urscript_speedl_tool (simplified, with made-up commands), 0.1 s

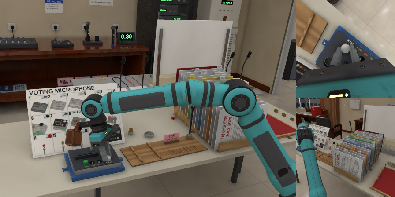R -127 678 1042, 25 97 -7, -27 0 -96, 26. Base. Camera 737, 2 37 93, 100 -7 0

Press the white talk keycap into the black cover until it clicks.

speedl(in_tool([0.000, 0.000, 0.000, 0.00, 0.00, 0.00]), a=5)
rq_move(218)
set_base([0.000, 0.000, 0.00])
